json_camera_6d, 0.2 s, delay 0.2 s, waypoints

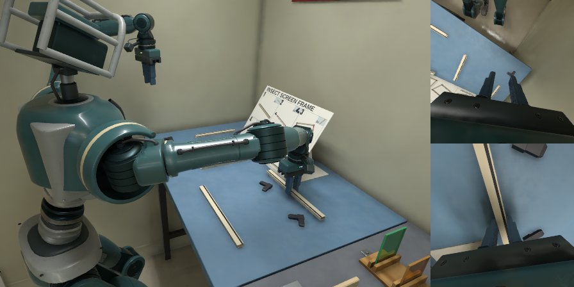R 270 163 973, -2 90 43, -92 15 -36, 19. L -255 -245 1081, -1 90 44, -68 -32 65, 31. Base. Camera 1436, 1 -90 -44
{"right": {"position": [0.270, 0.163, 0.973], "rotation": [0.395, 0.402, -0.826, -0.918, 0.155, -0.364], "gripper": 0.019}, "left": {"position": [-0.255, -0.245, 1.081], "rotation": [-0.730, 0.296, -0.616, -0.683, -0.323, 0.655], "gripper": 0.031}, "base": [0.000, 0.000, 0.000]}

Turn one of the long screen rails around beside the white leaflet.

{"right": {"position": [0.270, 0.170, 0.976], "rotation": [0.406, 0.398, -0.823, -0.914, 0.167, -0.370], "gripper": 0.000}, "left": {"position": [-0.255, -0.245, 1.081], "rotation": [-0.730, 0.289, -0.619, -0.683, -0.326, 0.654], "gripper": 0.031}, "base": [-0.001, 0.000, 0.000]}
